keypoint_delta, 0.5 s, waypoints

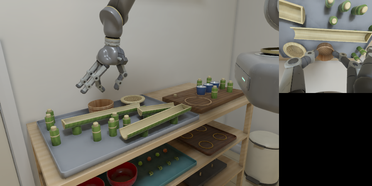R -135 197 776, -16 98 14, -81 -5 -59, 44, tips 0 -35 175, 30 125 157, 0 32 178, -30 122 160. Base. Camera 355, -1 29 96, 100 4 0

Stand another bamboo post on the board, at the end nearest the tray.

R317501437500500503493499497t500500500i500500500m500500500r500504496 B500500500
